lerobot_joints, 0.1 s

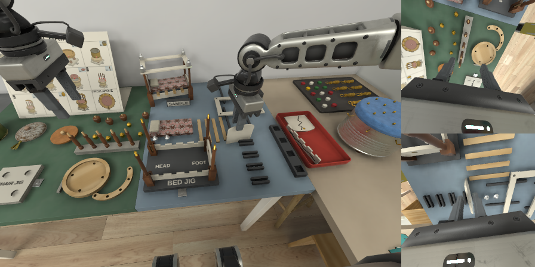R joints 102 38 -111 100 -83 75 -37, 453 -161 94, 0 0 -100, 99 11 0, 22. L joints 111 54 -101 98 -77 94 -47, 451 266 208, 0 0 -100, -100 1 0, 59. Torso joints 375. Base. Head -6 49. Camera 118 -9 445, 66 -7 -75, -11 -99 0
{"right_j1.pos": 102.1, "right_j2.pos": 38.0, "right_j3.pos": -110.8, "right_j4.pos": 99.7, "right_j5.pos": -82.6, "right_j6.pos": 75.5, "right_j7.pos": -37.2, "right_grip.pos": 20, "left_j1.pos": 110.8, "left_j2.pos": 53.7, "left_j3.pos": -101.3, "left_j4.pos": 98.4, "left_j5.pos": -77.1, "left_j6.pos": 93.9, "left_j7.pos": -46.6, "left_grip.pos": 53, "t1.pos": 374.5, "forward.pos": 0.0, "left.pos": 0.0, "turn_left.pos": 0.0, "pan.pos": -6.4, "tilt.pos": 48.7}

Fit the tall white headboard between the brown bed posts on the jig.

{"right_j1.pos": 100.1, "right_j2.pos": 37.5, "right_j3.pos": -111.6, "right_j4.pos": 99.4, "right_j5.pos": -84.4, "right_j6.pos": 73.6, "right_j7.pos": -36.7, "right_grip.pos": 20, "left_j1.pos": 110.8, "left_j2.pos": 53.8, "left_j3.pos": -101.3, "left_j4.pos": 98.4, "left_j5.pos": -77.1, "left_j6.pos": 93.9, "left_j7.pos": -46.6, "left_grip.pos": 53, "t1.pos": 374.6, "forward.pos": 0.0, "left.pos": 0.1, "turn_left.pos": 0.0, "pan.pos": -6.4, "tilt.pos": 48.7}
